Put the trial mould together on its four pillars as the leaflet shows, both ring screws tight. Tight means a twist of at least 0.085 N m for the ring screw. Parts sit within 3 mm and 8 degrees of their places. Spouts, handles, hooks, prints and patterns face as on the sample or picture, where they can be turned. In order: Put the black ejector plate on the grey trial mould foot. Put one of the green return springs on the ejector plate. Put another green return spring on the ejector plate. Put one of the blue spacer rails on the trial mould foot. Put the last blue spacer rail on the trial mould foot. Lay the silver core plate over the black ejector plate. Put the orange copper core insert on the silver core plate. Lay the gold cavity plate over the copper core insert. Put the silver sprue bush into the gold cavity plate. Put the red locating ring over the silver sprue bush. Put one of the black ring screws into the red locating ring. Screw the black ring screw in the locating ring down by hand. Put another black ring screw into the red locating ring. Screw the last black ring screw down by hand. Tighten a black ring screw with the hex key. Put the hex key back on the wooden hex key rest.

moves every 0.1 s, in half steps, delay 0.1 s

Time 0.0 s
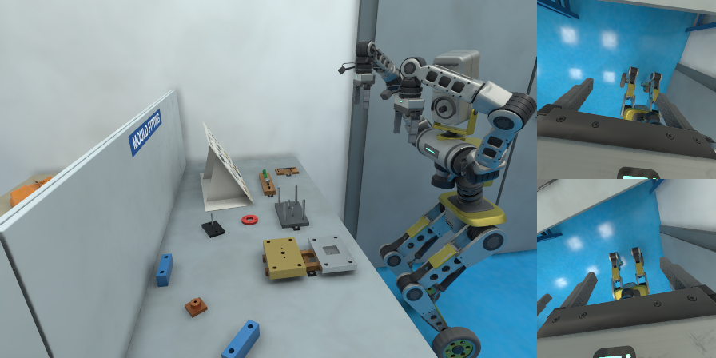C522 R595553579500600500500500600110e644532619 L611566504500600500500500600110e662539462

hold
R500496500 L500496500
R500482500e500482500 L500484500e500484500
R500466500e499464502 L500466500e500466500
R500454500e500456500 L500454500e499456502
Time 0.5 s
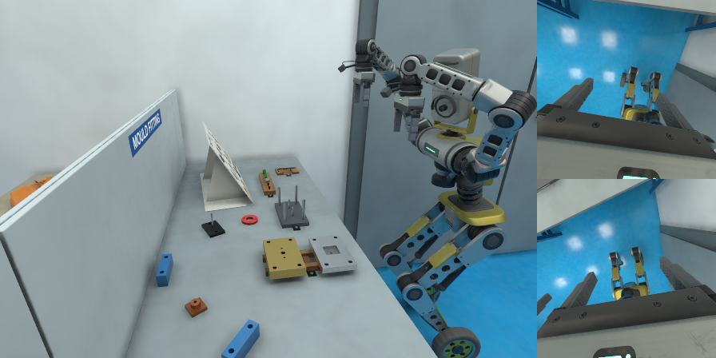C522 R595550579500600500500500600110e644531619 L611564504500600500500500600110e662538462

R500448500e505454485 L500446500e500454504
R500452500e505456489 L500452500e500456504
R501458498e502458496 L500458500e500458500
R500462500e499460502 L500462500e501460498
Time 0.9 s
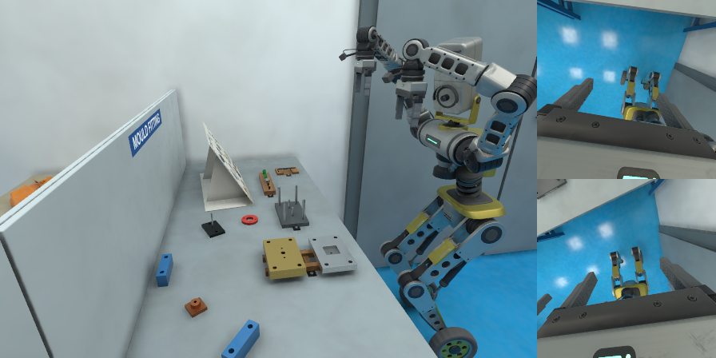C522 R595539579500600500500500600110e645521617 L611553504500600500500500600110e662528463

R500460500e500460500 L500460500e500460500
R500462500e498460504 L500462500e501460498
R500468500e495462511 L500468500e500462496
R499480502e496470513 L500482500e501472494
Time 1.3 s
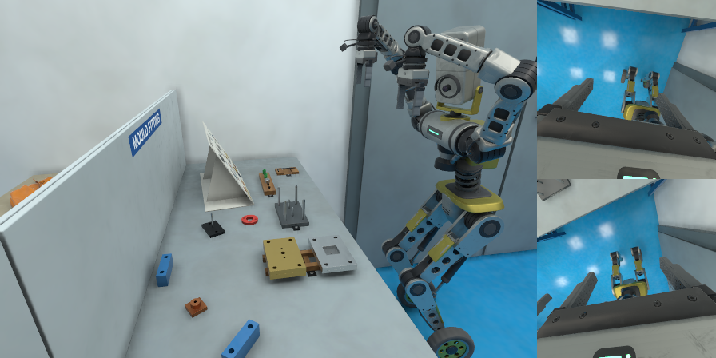C522 R595531579500600500500500600110e645513617 L611544504500600500500500600110e662519462

hold
R500500500
hold
hold
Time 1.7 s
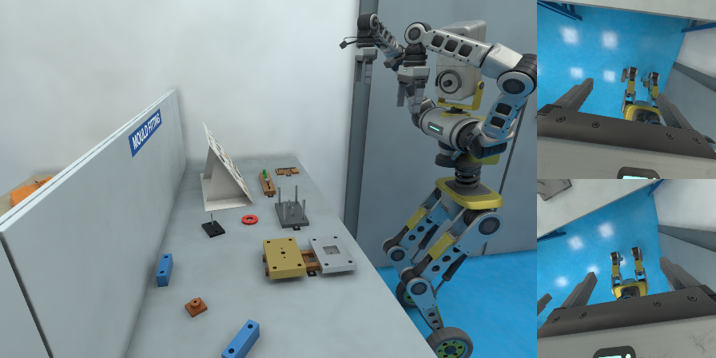C522 R595529579500600500500500600110e644509619 L611543504500600500500500600110e663516462

hold
B503500504
B510500514
B521501528
R495502497 B532501543
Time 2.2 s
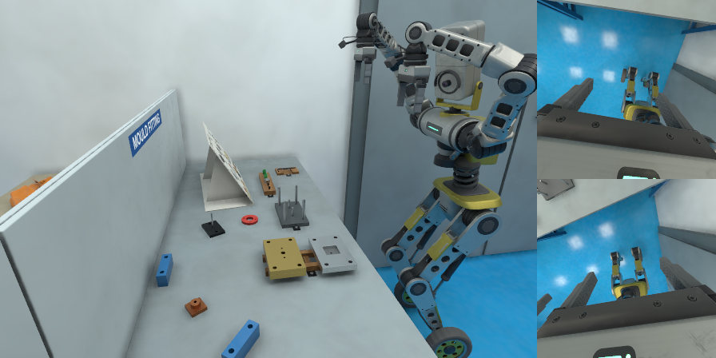C522 R592529577500600500497500600110e642509618 L610543502500600500497500600110e663516461

R496502495 B542502555
L498500496 B548503564
L499500497 B552503570
R500500497 B553503572
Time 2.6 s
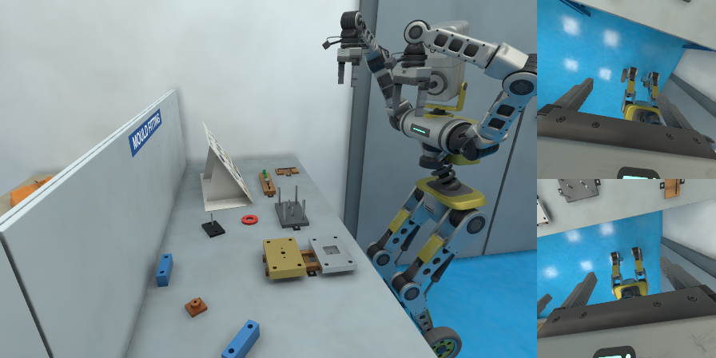C522 R572529557500600500480500598110e617509608 L603543486500600500480500598110e662516456

B552503570
B549503565
B543503558
B535502547
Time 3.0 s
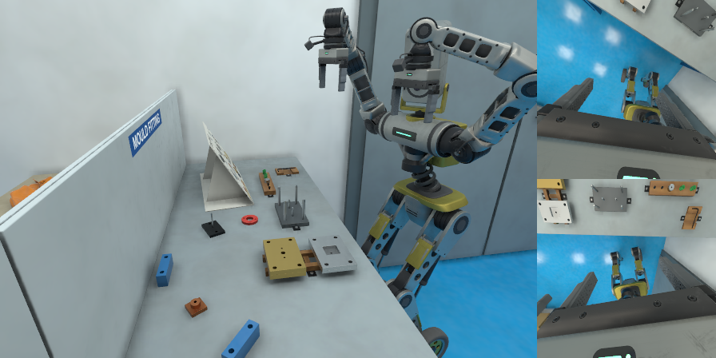C522 R553529529500600500460500592110e586509588 L598543466500600500460500592110e662516449

B524501534
R502498503 B513500519
L502498503 B506500503
R501498504 L501498504 B511500488
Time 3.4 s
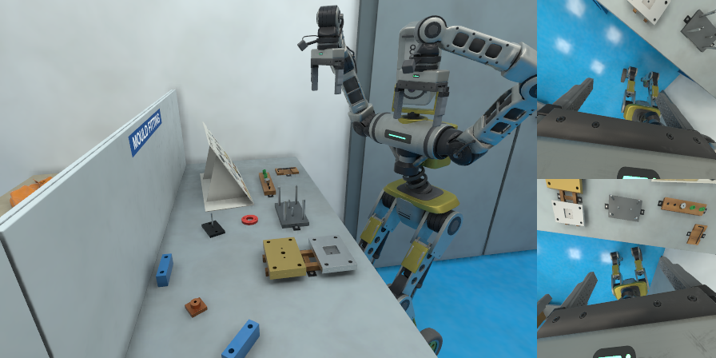C522 R547529516500600500452500588110e572509575 L597543458500600500452500588110e663516446

B525500474
R493502500 B540499462
L490504497 B551498452
B558497446
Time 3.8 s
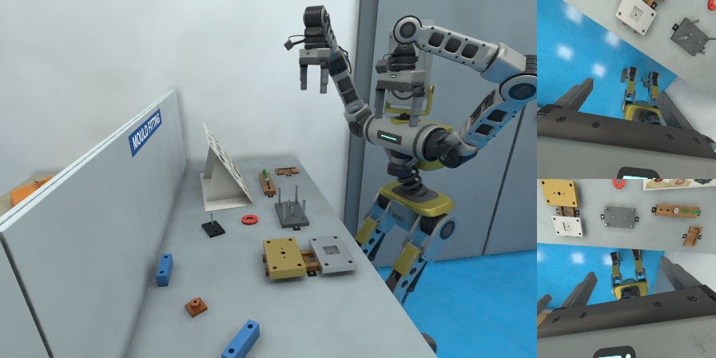C522 R534529520500600500460500592110e565509576 L578543457500600500460500592110e647516440

B561497443
B560497443
B555497446
B548497453
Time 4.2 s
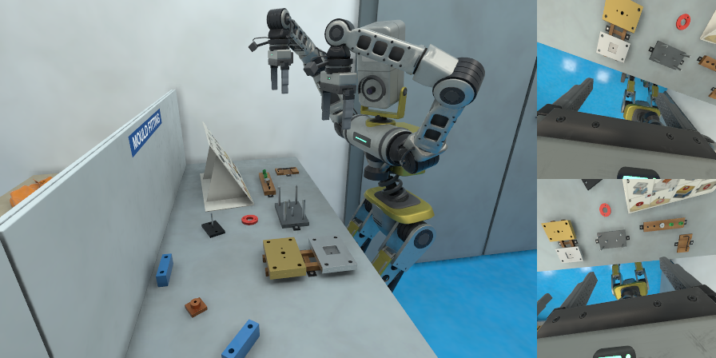C522 R506529529500600500477500597110e547509578 L539543459500600500476500597110e605516431

B537498464
L503498500 B524499476
B510500489
R506498499 L507498497
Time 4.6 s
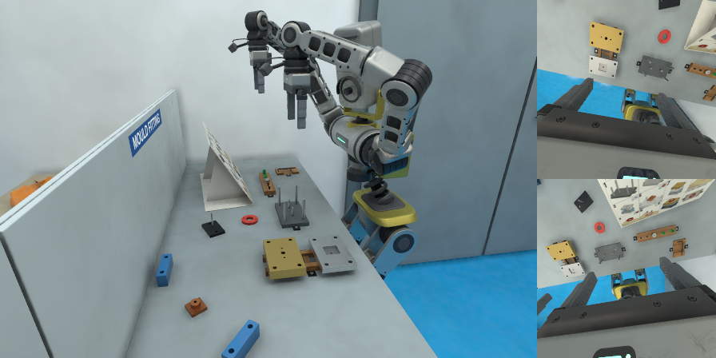C522 R492529536500600500486500599110e536509582 L518543464500600500486500599110e576516429

hold
R501500498
hold
hold
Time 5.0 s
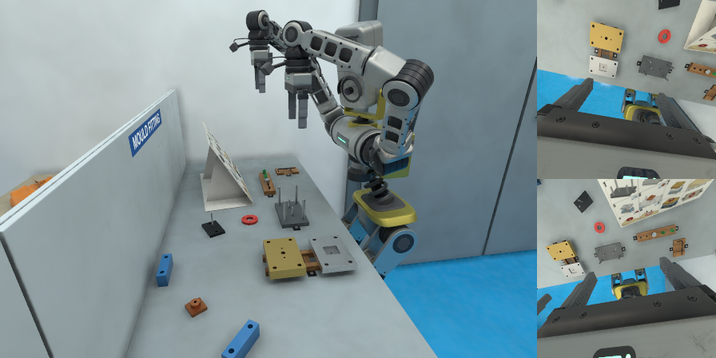C522 R493529536500600500486500599110e536509582 L519543463500600500486500599110e576516429

hold
E499501
E489516
E470544
E447578
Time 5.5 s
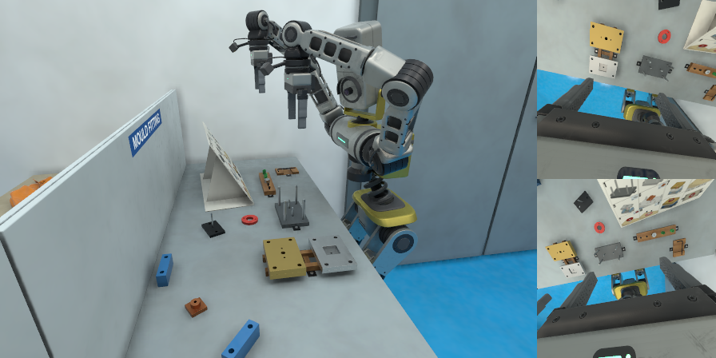C522 R493529536500600500486500599110e536509582 L519543463500600500486500599110e576516429

E429604
E422614
E428604
E447577
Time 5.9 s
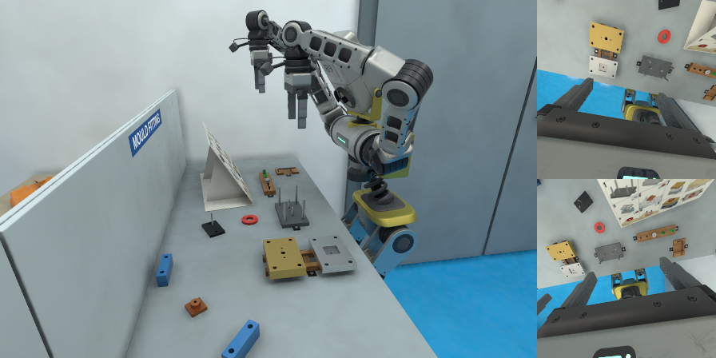C522 R493529536500600500486500599110e536509582 L519543463500600500486500599110e576516429

hold
hold
hold
hold
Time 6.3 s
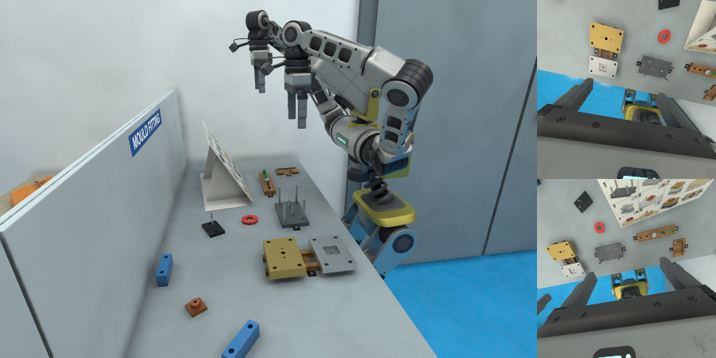C522 R493529536500600500486500599110e536509582 L519543463500600500486500599110e576516429

hold
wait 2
R501516508500508500460
R499532518500516500460
R500550528500524500460
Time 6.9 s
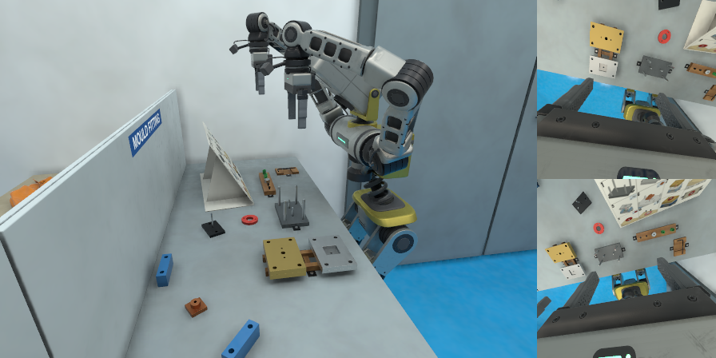C522 R493532537500600500490500600087e536509584 L519543463500600500486500599110e576516429

R501564536500530500460
R502570541500534500465e500510569
R502570541500536500500e492518570
R501572538500536500500e487526567
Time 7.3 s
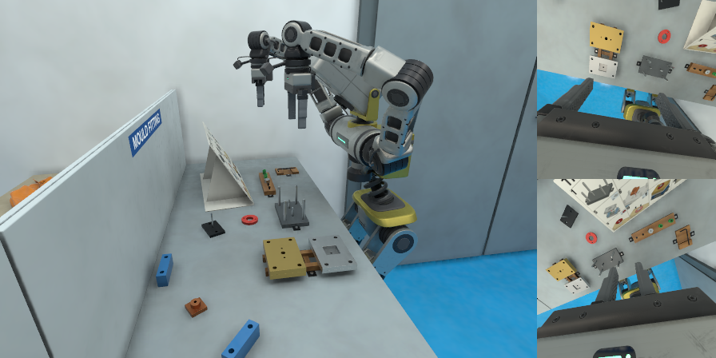C522 R493545545500600500513500599031e537509597 L519543463500600500486500599110e576516429

R501572538500534500500e485530565
R501572538498534500500e488532559
R501570538498536500500e490532557
R500572540500536500500e489534553
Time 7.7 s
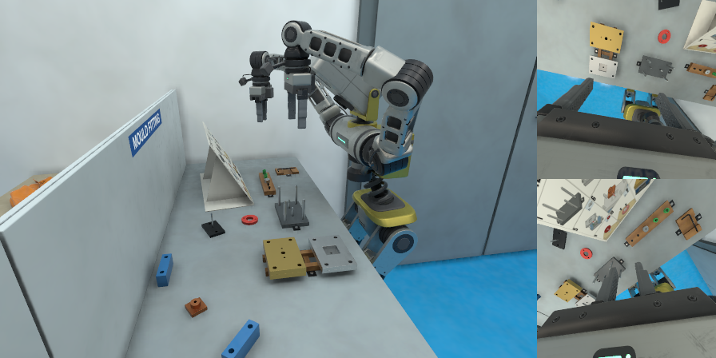C522 R493561553500600499539501592031e535515611 L519543463500600500486500599110e576516429

R500572540500534500500e489538551
R502572541500534500500e491542547
R503572539500536500500e492544545
R501572538500536498500e494540542
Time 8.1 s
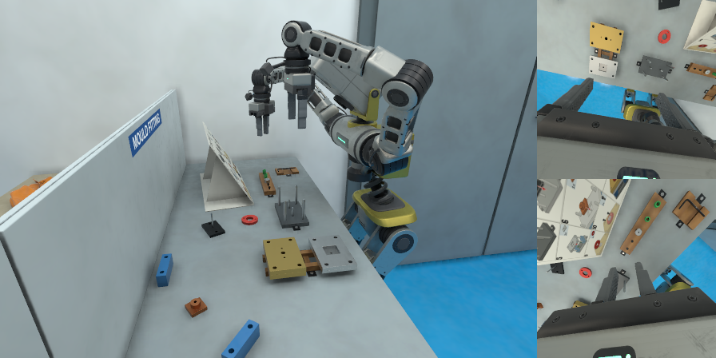C522 R493577562500600500562501579031e532524622 L519543463500600500486500599110e576516429

R500570540500534500500e496542540
R502570541502534500500e496546540
R503572539500534500500e501544538
R501572538500536500500e501550538
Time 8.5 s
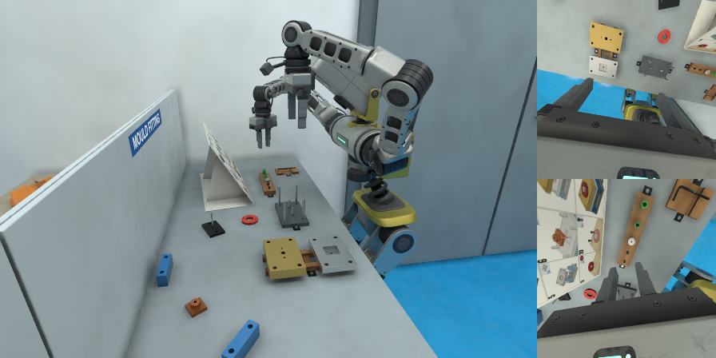C522 R494593571500600500580500560031e531533631 L519543463500600500486500599110e576516429

R500572540500536500500e501554536
R500572540500534500500e503558537
R503572539500534500500e505562535
R501570538500534500500e510558532
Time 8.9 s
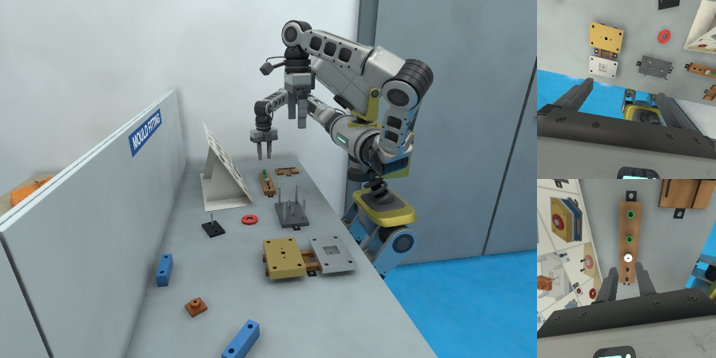C522 R494609579500600500593500537031e532545640 L519543463500600500486500599110e576516429

R501566536500532500500e513548526
R502548527500524500500e510530516
R500528516500514500500e507522511
R499514510502508500500e501520506
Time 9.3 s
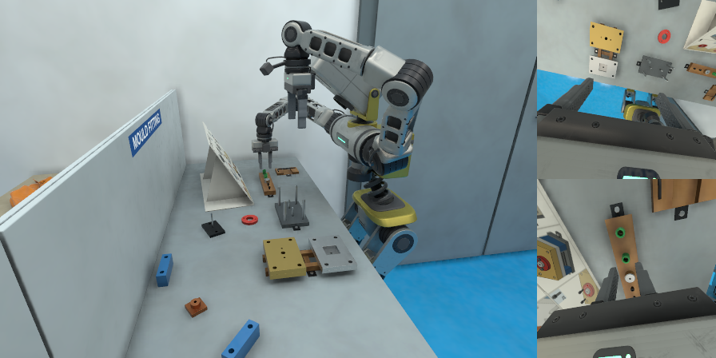C522 R494621586500600499599500516031e534555645 L519543463500600500486500599110e576516429

R499508506
R500504502500502500500
R500502500
hold
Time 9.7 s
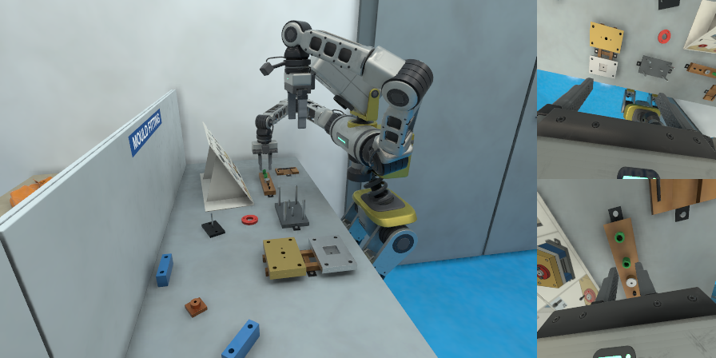C522 R494623587500600500599500513031e534558646 L519543463500600500486500599110e576516429

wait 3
L501500496500498500500
L504498488500492502500
L505498480500488502500
L508498473499484504500e521500493
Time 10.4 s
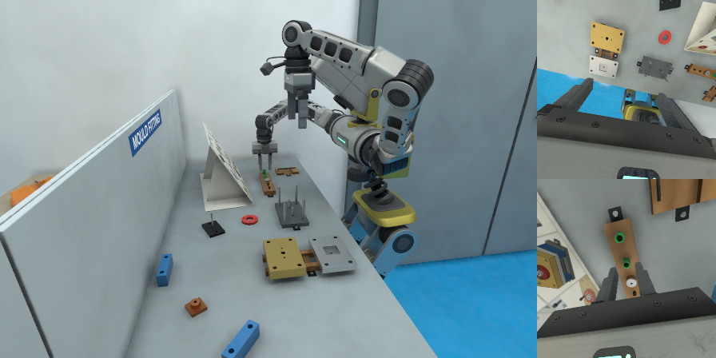C522 R494623587500600500599500513031e534558646 L519543462499600500484500599110e576516428

L511496467499478504500e529500492
L514496460499474506500e534504491
L517498452499470506500e538508487
L520500446499466506500e542510486
